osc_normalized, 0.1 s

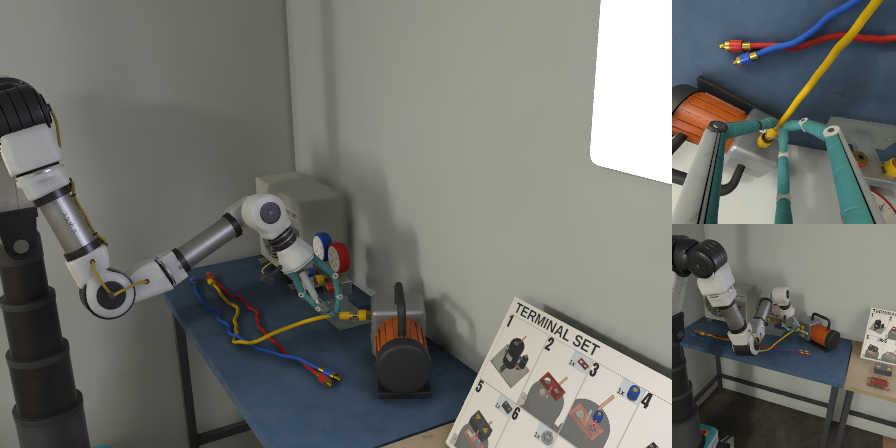R 595 -405 108, 46 -19 -87, 49 87 7, 3, tips 0 -18 198, 4 1 199, -3 0 199. Base. Camera -146 -1714 815, 47 82 -31, 86 -51 -4

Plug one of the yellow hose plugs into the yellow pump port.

[0.016, -0.008, 0.001, 0.001, 0.001, -0.007, 0.36, 0.000, 0.000, 0.000, 0.000, 0.000, 0.000, 0.000, 0.000, 0.000, 0.000, 0.000, 0.000]
